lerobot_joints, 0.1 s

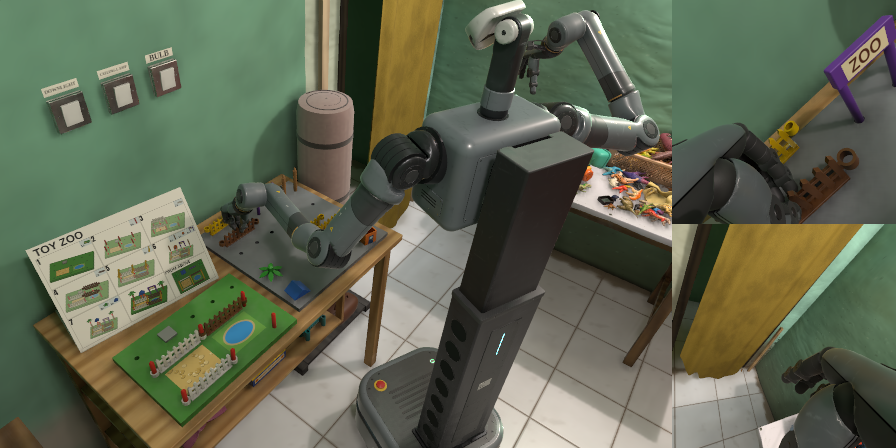R joints -28 68 66 122 -105 98 -156, 360 -451 485, 0 -1 -100, 92 -39 0, 96, tips 17 -13 122, 29 106 123, 6 107 125, -18 107 121. L joints 6 28 -1 81 16 -51 20, 573 460 61, 0 1 -100, -96 -30 -1, 5, tips 17 -36 123, 24 -58 125, 6 -58 125, -13 -40 66. Torso joints 753. Base. Camera -659 782 1107, 67 -38 -64, -47 -88 3
{"right_j1.pos": -28.4, "right_j2.pos": 68.4, "right_j3.pos": 66.1, "right_j4.pos": 121.9, "right_j5.pos": -104.9, "right_j6.pos": 97.8, "right_j7.pos": -156.2, "right_grip.pos": 100, "right_thumb_x.pos": 16.9, "right_thumb_y.pos": -12.7, "right_thumb_z.pos": 121.9, "right_index_x.pos": 29.1, "right_index_y.pos": 106.0, "right_index_z.pos": 123.5, "right_middle_x.pos": 5.6, "right_middle_y.pos": 107.0, "right_middle_z.pos": 124.6, "right_ring_x.pos": -18.0, "right_ring_y.pos": 106.8, "right_ring_z.pos": 121.1, "left_j1.pos": 5.8, "left_j2.pos": 28.5, "left_j3.pos": -1.4, "left_j4.pos": 80.7, "left_j5.pos": 15.7, "left_j6.pos": -51.2, "left_j7.pos": 20.4, "left_grip.pos": 6, "left_thumb_x.pos": 17.2, "left_thumb_y.pos": -35.7, "left_thumb_z.pos": 123.4, "left_index_x.pos": 24.4, "left_index_y.pos": -57.7, "left_index_z.pos": 125.1, "left_middle_x.pos": 5.6, "left_middle_y.pos": -57.5, "left_middle_z.pos": 124.7, "left_ring_x.pos": -13.1, "left_ring_y.pos": -40.4, "left_ring_z.pos": 66.4, "t1.pos": 753.5, "forward.pos": 0.0, "left.pos": 0.0, "turn_left.pos": 0.0}

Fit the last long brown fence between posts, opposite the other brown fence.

{"right_j1.pos": -28.4, "right_j2.pos": 68.4, "right_j3.pos": 66.1, "right_j4.pos": 122.0, "right_j5.pos": -104.9, "right_j6.pos": 97.8, "right_j7.pos": -156.2, "right_grip.pos": 100, "right_thumb_x.pos": 16.8, "right_thumb_y.pos": -12.7, "right_thumb_z.pos": 121.9, "right_index_x.pos": 29.1, "right_index_y.pos": 105.9, "right_index_z.pos": 123.5, "right_middle_x.pos": 5.6, "right_middle_y.pos": 107.0, "right_middle_z.pos": 124.6, "right_ring_x.pos": -18.0, "right_ring_y.pos": 106.8, "right_ring_z.pos": 121.1, "left_j1.pos": 5.8, "left_j2.pos": 28.5, "left_j3.pos": -1.4, "left_j4.pos": 80.8, "left_j5.pos": 15.7, "left_j6.pos": -51.2, "left_j7.pos": 20.4, "left_grip.pos": 0, "left_thumb_x.pos": 17.2, "left_thumb_y.pos": -39.5, "left_thumb_z.pos": 123.4, "left_index_x.pos": 23.6, "left_index_y.pos": -53.9, "left_index_z.pos": 125.0, "left_middle_x.pos": 5.6, "left_middle_y.pos": -52.6, "left_middle_z.pos": 124.7, "left_ring_x.pos": -13.1, "left_ring_y.pos": -40.4, "left_ring_z.pos": 66.5, "t1.pos": 753.4, "forward.pos": 0.0, "left.pos": 0.1, "turn_left.pos": 0.0}
